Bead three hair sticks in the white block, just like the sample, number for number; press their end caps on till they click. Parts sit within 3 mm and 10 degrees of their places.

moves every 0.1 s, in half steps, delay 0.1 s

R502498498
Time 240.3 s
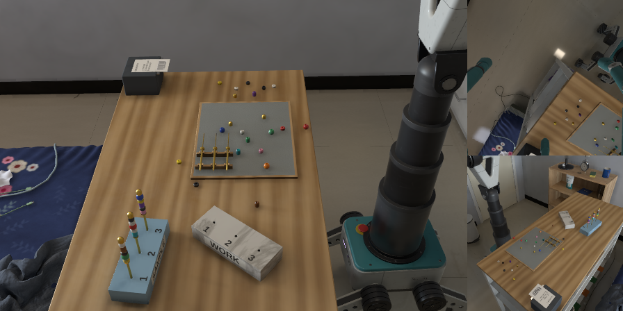C541 R540648655500600500505500400175t500404700i583548700m417548700e632576659

B500504501
B501515502
B503531504
B504545507
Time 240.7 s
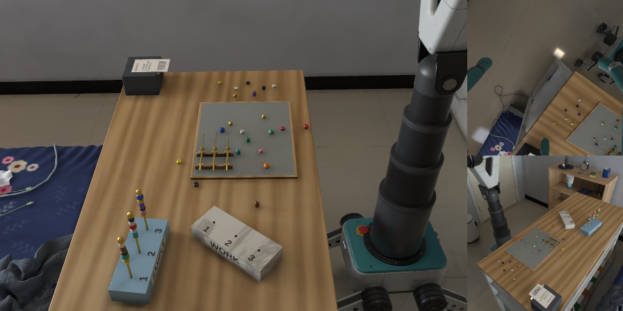C541 R539650651500600499506499400175t500404700i583548700m417548700e631576654

B505556509
B505561509
B506561509
B505555509
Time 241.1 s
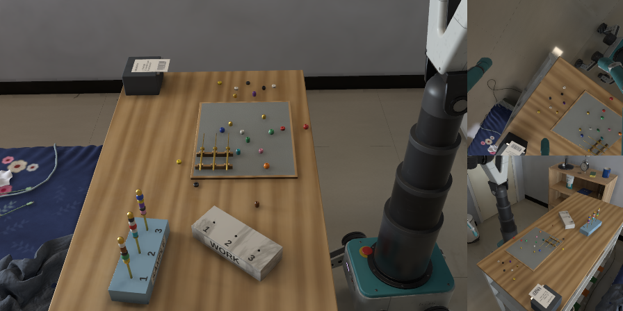C541 R535648621500600501509501400175t500404700i583548700m417548700e627576630

B504545507
B503532505
B502518503
hold
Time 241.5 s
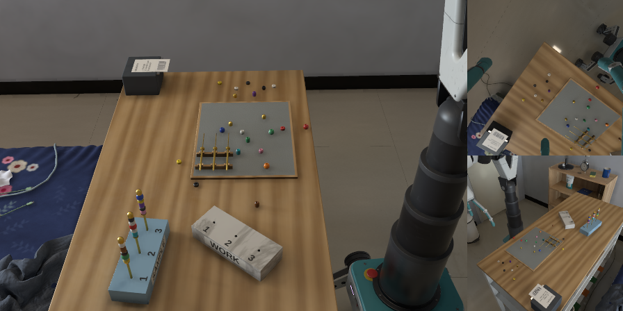C541 R533648604500600501510501401175t500404700i583548700m417548700e624576615

hold
hold
hold
hold
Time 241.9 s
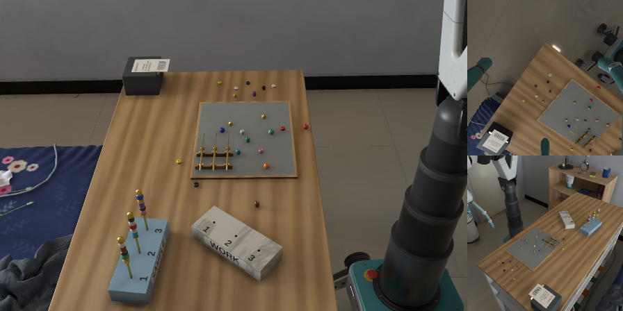C541 R532649608500600499510499401175t500404700i583548700m417548700e624576615

hold
hold
hold
hold
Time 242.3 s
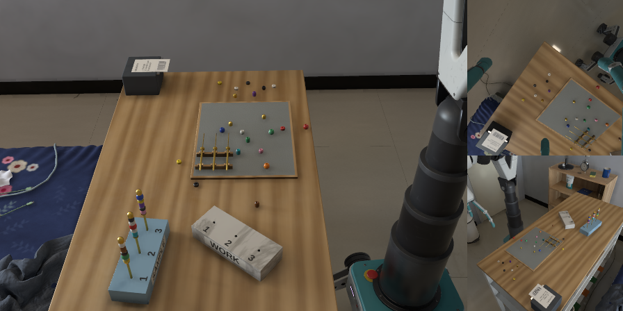C541 R533648606500600500510500401175t500404700i583548700m417548700e624576615

hold
R492508476500490500500t500503500i498499500m502499500 B500500500
R482518450500480500500t500508500i493496500m507496500
R468532418500468500500t500512500i490494500m510494500
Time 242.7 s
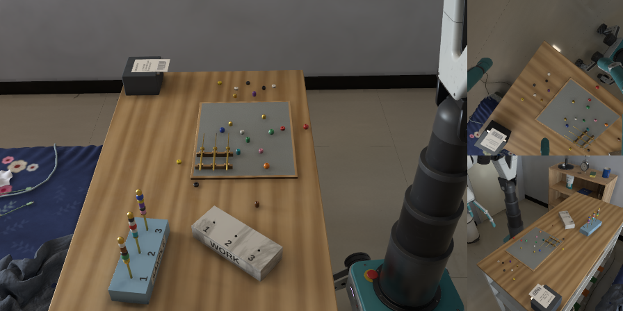C541 R531650603500600500515500401172t500408700i580546700m420546700e623577615

R460540400500460500500t500511500i490494500m510495500
R456546388500456500500t500511500i491495500m509495500
R454548386500454500500t500511500i490495500m510495500
R454548384500454500500t500511500i491495500m509494500
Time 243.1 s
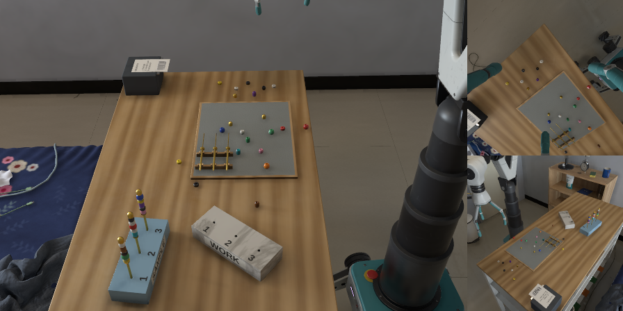C541 R524658585500600500539500408141t500423700i567539700m433539700e610583617

R454548384500454500500t500511500i491495500m509494500
R456546384500454502500t500511500i491494500m509494500
R456546384498454502500t500511500i491494500m510495500
R456546384498454502500t500511500i490494500m510495500
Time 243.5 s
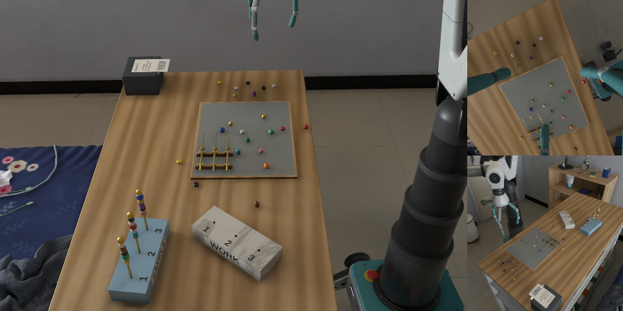C541 R515666566500600500563500422113t500438700i555532700m445532700e592594616

R456546386500454500500t500511500i490495500m510495500
R454548386500454500500t500511500i490495500m510494500e398568462
R456548386500452500500t500512500i490494500m510494500e400564454
R454546386500452502500t500512500i490494500m510494500e406564448
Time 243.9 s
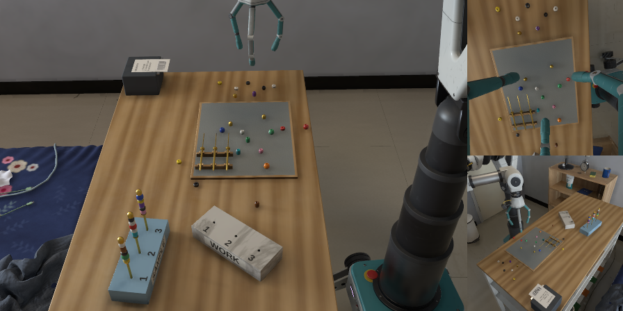C541 R507675546501600500582499443085t500452700i543525700m457525700e573607609

R456546386500454502500t500512500i490494500m510494500e410568440
R456548384500454502500t500512500i489494500m510494500e414566434
R456548386498454502500t500512500i489494500m511494500e420560430
R458546390498454502500t500513500i489494500m511494500e426552428
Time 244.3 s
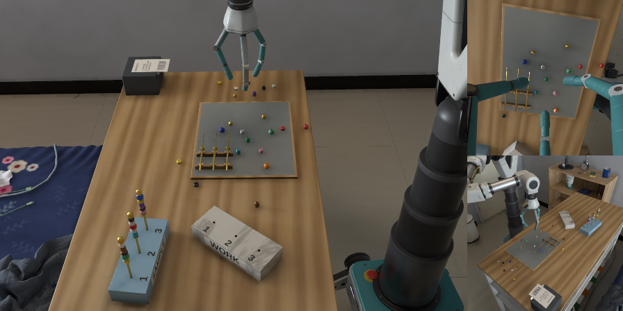C541 R499684527500600500595500468054t500468700i530517700m470517700e556619597

R460542396500456502500t500513500i489494500m511494500e432540430
R470534418500462502500t500513500i489493500m511493500e448530442
R478526440500468502500t500506500i489493500m511493500
R484526454498480502500t500506500i495497500m505497500
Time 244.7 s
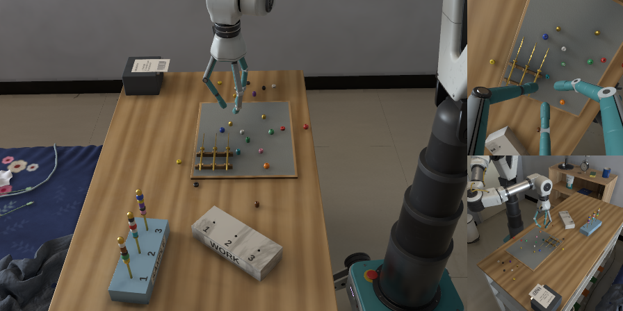C541 R492691512500600500600500491022t500484700i516509700m484509700e545625586

R486530456498488500500i495497500m505497500
R488538460500496500500t500509497i491495496m509495496
R488540468t500501500i498499500m502499500
R494528480
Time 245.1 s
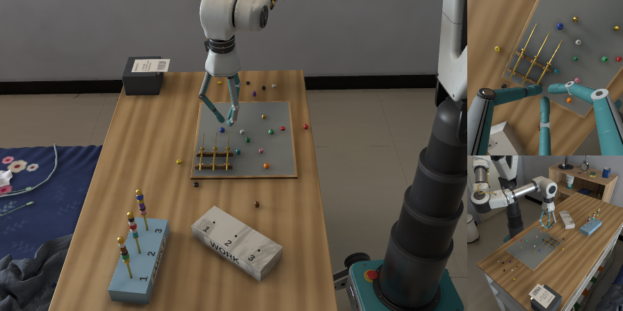C541 R490697505501600500600499497005t500491698i508504698m492504698e542629580

hold
R502502496
hold
hold
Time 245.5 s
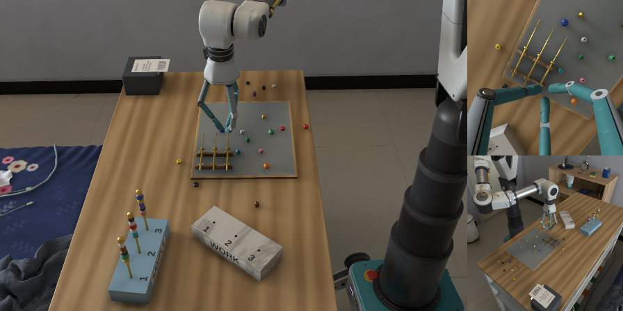C541 R489699504500600500600500496013t500488700i511506700m489506700e541630579

hold
hold
R504496498
R504494496
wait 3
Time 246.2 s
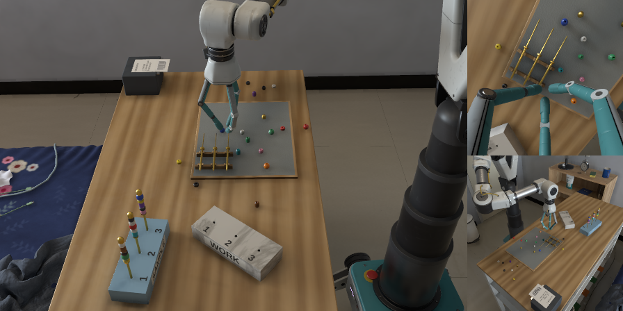C541 R489699504500600500600500496013t500488700i511506700m489506700e541630579

R504516498
R504536498500498500500
R506556498
R504562498
R504566498
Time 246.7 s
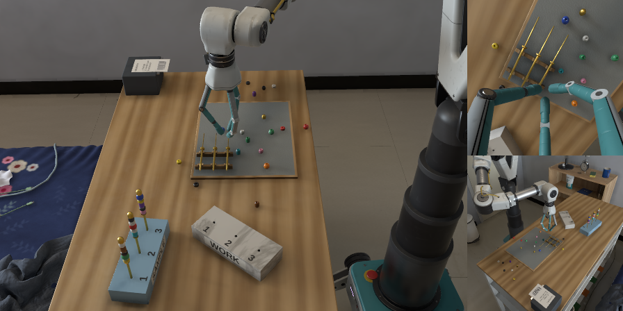C541 R490705504501600500600499497013t500488700i511506700m489506700e543633578

R504564498
R502556498
R502544498500498502500
R504526498
